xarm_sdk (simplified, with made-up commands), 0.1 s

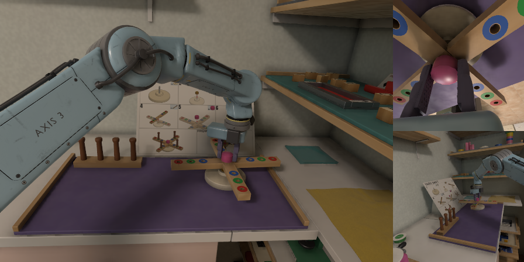R 549 -467 87, 2 0 -100, -43 -90 -1, 33. Camera -78 -294 418, 92 -9 -38, -8 -100 5
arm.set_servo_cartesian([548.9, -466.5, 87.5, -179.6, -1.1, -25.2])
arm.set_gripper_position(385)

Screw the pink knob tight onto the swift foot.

arm.set_servo_cartesian([548.7, -463.9, 87.4, -179.4, -0.9, -32.6])
arm.set_gripper_position(317)
